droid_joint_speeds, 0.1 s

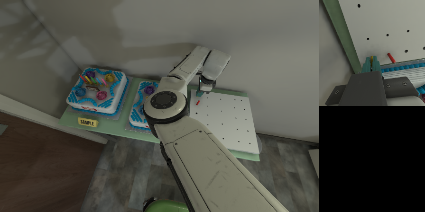R joints -43 67 92 65 -69 -79 66, 883 45 32, 0 0 -100, -100 1 0, 8. Torso joints 505. Base. Head 10 64. Camera 503 206 579, 43 8 -90, 17 -99 0

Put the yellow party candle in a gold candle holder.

[-0.02, 0.04, -0.02, 0.06, -0.02, -0.05, -0.03, 0.91, 0.000, 0.000, 0.000, 0.00, 0.00, 0.00]
